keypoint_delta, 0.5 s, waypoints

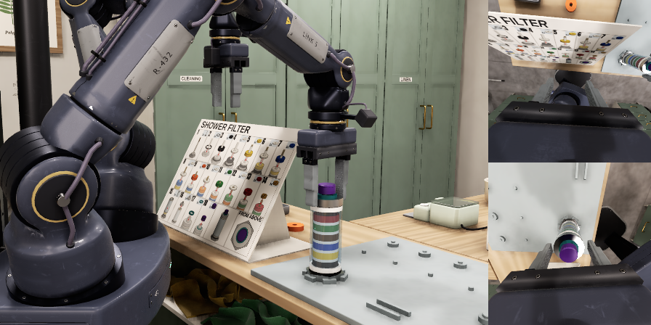R 147 202 955, 0 100 0, -74 0 -67, 70. L -40 42 1191, 0 100 0, 57 0 -82, 62. Base. Camera 365, 0 15 99, 100 0 0

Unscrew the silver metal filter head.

R501500500514501403483500598 L500500500 B500500500
